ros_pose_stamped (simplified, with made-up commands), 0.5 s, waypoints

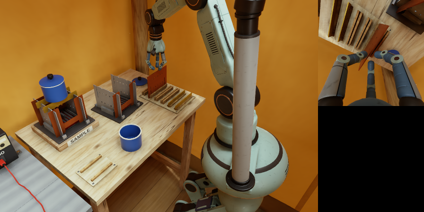R 393 -252 153, -3 0 -100, 97 -23 -3, 20, tips 0 -18 147, 15 9 146, -16 9 146. Base. Camera -66 743 730, 33 -73 -60, -91 -41 0
pose: {position: {x: 0.3933, y: -0.2515, z: 0.1531}, orientation: {x: -0.783, y: -0.622, z: 0.010, w: 0.009}}
gripper: {position: 0.0202}
thumb: {thumb_x: 0.0000, thumb_y: -0.0184, thumb_z: 0.1466}
index: {index_x: 0.0152, index_y: 0.0092, index_z: 0.1463}
middle: {middle_x: -0.0157, middle_y: 0.0092, middle_z: 0.1462}
base: {forward: 0.0000, left: 0.0000, turn_left: 0.000}

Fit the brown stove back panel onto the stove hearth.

pose: {position: {x: 0.3942, y: -0.2515, z: 0.1321}, orientation: {x: -0.782, y: -0.623, z: 0.010, w: 0.009}}
gripper: {position: 0.0199}
thumb: {thumb_x: 0.0000, thumb_y: -0.0183, thumb_z: 0.1466}
index: {index_x: 0.0146, index_y: 0.0092, index_z: 0.1460}
middle: {middle_x: -0.0158, middle_y: 0.0092, middle_z: 0.1462}
base: {forward: -0.0001, left: 0.0001, turn_left: 0.000}
